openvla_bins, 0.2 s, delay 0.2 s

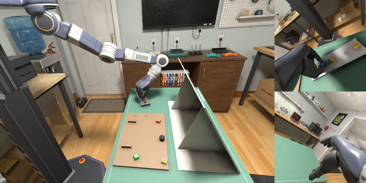R -211 154 208, 61 78 8, 62 -41 -67, 96, tips 15 -12 123, 21 106 124, 4 106 125, -13 107 122, -28 104 102. L 34 25 830, 7 87 49, 97 -17 17, 3, tips 15 -34 124, 16 -60 126, 7 -45 63, -10 -43 56, -22 -41 51. Base. Camera 471, -7 -87 -49

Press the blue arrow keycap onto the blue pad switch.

128 128 128 128 128 128 255 128 128 128 128 128 128 128 128 128 128 128 128 128 128 128 128 125 127 128 128 128 0 128 128 128 128 128 128 128 128 128 128 128 128 128 128 128 128 128 128
